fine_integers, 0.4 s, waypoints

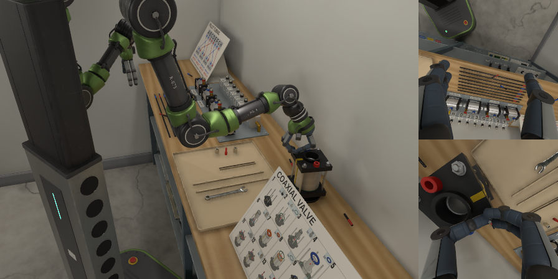R 506 -488 1029, 0 0 -100, -43 91 0, 0, tips 0 -8 129, 12 2 128, -12 13 132. L 414 320 1136, 0 0 -100, 42 91 0, 126, tips 0 75 145, 12 -74 147, -12 -74 147. Base. Camera -518 -900 1780, 65 52 -55, 63 -78 1
50598,-48842,102934,-6837,30639,42,0,0,-765,12900,1151,167,12778,-1151,1314,13176,41384,31984,113590,6794,30656,3,12610,0,7517,14544,1152,-7408,14653,-1151,-7408,14654,0,0,0

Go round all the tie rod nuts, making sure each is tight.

50617,-48767,102876,-5471,30923,-123,0,0,817,11626,1152,-501,12246,-1151,-471,12096,41402,31992,113575,6795,30660,8,12610,0,7519,14542,1151,-7410,14652,-1151,-7410,14652,-13,-5,-2
